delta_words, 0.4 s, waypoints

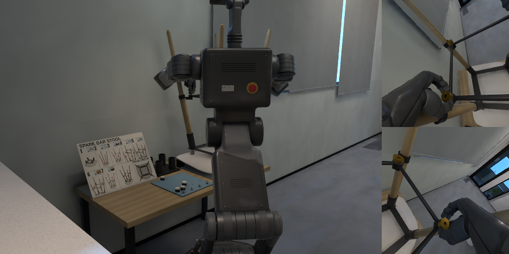R 344 218 2108, 3 100 0, 42 -1 91, 26, tips 15 29 124, 24 68 125, 7 70 125, -9 40 63, -21 39 56. L 0 218 2117, -4 100 -1, -33 -2 -94, 25, tips 17 -29 124, 24 -67 125, 6 -70 125, -9 -40 63, -21 -39 57. Base. Camera 1266, 0 21 98, 100 0 0

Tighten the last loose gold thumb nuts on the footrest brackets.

R right 2 tipnear 2 ccw 49 open 2t499499500i500501500m500499500r499500502l500500502 L right 2 down 1 away 1 tipaway 2 ccw 49 open 1t499501499i500500500m500501499r499500502l500500502 B500500500
